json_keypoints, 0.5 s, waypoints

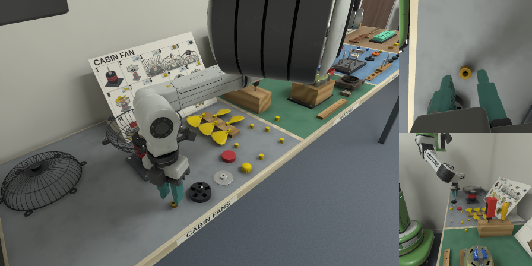R 561 34 45, 0 0 -100, 92 39 0, 30. Base. Camera 175 215 531, 65 -48 -59, -63 -78 -7
{"arm": {"points": [560.7, 34.1, 164.7, 537.9, 24.5, 44.7, 584.0, 43.8, 44.7]}, "base": [0.0, 0.0, 0.000]}

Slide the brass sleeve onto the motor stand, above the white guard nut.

{"arm": {"points": [561.1, 32.6, 136.0, 548.0, 27.1, 16.0, 574.7, 38.2, 16.1]}}
